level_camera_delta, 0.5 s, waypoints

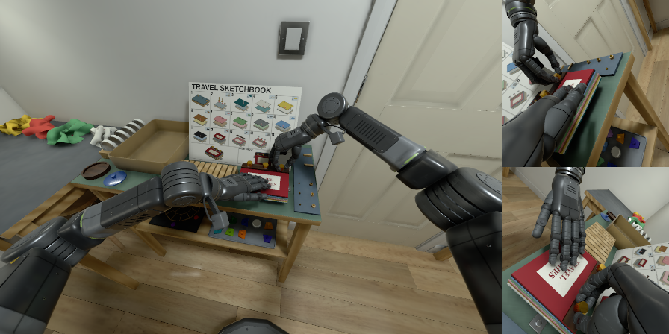R 102 381 414, -6 100 0, -100 -6 1, 11, tips 15 35 124, 24 61 125, 6 61 124, -10 40 64, -21 39 58. L -30 427 285, 9 99 8, -77 12 -62, 30, tips 56 -104 75, 27 -143 96, 4 -154 102, -18 -145 98, -40 -123 85. Base. Head 4 33. Camera 1258, -1 68 73, 100 1 0

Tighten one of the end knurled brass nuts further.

R500500500496569500489t503523491i498486496m499491497r500500495l501500496 L498510498494500505485t500500500i500500500m501520518r500501501l500501501 B500500500
